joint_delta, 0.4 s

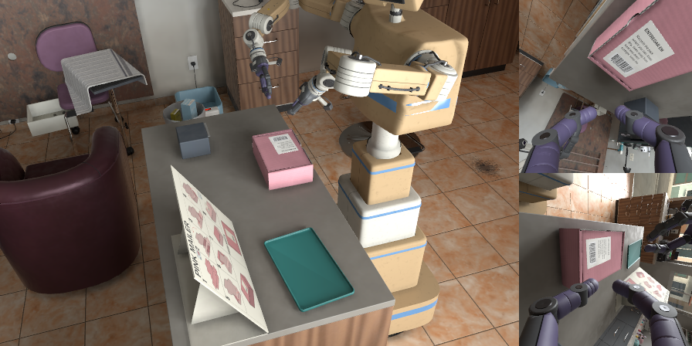R joints 108 58 -123 103 -23 41 63, 395 -187 1076, -1 83 -56, 0 56 83, 16, tips 0 -16 146, 0 16 146. L joints 110 16 -100 126 -48 -20 67, 350 -32 1089, 33 -58 -74, 69 69 -23, 20, tips 0 19 146, 0 -18 146. Torso joints 566. Base. Camera 779 1359 1924, -17 -78 -61, -97 25 -5

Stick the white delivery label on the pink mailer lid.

R498498501501501497502501t500501500i500500500 L502504501505499501501501t500500500i500500500 B500500500
